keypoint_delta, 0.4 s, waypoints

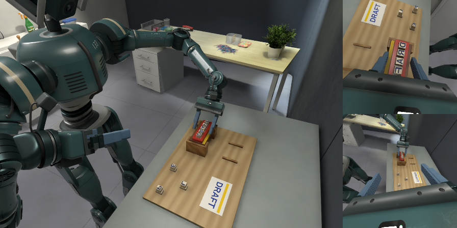R -163 332 357, 57 44 70, 82 -37 -43, 110. L 106 579 638, -34 74 -59, -88 -3 47, 59. Base. Camera 675, -2 61 79, 100 4 0

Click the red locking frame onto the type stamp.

R500500500 L509435518487495503513494489 B500500500
